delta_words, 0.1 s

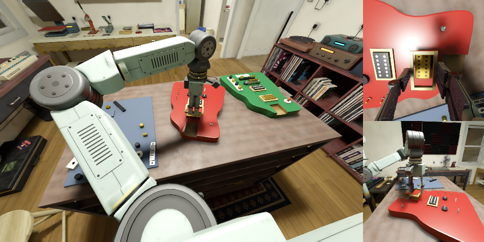R 57 365 414, -1 100 0, -17 0 -98, 51. Base. Head -14 48. Camera 466, 0 74 67, 100 0 0

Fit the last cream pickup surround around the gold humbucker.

R right 3 away 2 tipright 1 close 9 E500500
